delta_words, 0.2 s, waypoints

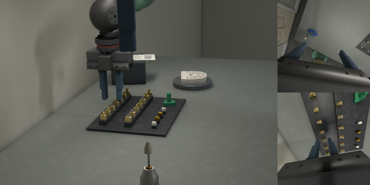R -83 376 1139, 0 100 0, 96 0 -28, 28. L -19 119 626, 0 100 0, -1 0 100, 110. Base. Camera 437, -1 31 95, 100 4 0

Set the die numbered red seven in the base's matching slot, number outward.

R right 1 down 9 near 1 tipaway 0 L right 0 B500500500
